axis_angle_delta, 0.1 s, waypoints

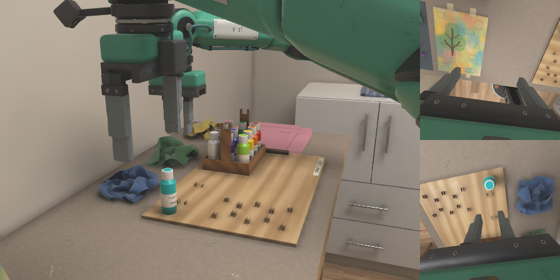R 640 65 1005, -1 -1 -100, 100 0 -1, 31. L 509 408 1099, 0 0 -100, 0 -100 0, 110. Base. Camera 264 827 1242, 35 -89 -30, -93 -37 -1

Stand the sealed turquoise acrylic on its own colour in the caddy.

right position: 0.6 4.8 -4.5; rotation: 0.49 -0.52 0.70 0.6
left position: 0.0 0.0 0.0
base: 0.0 0.0 0.0
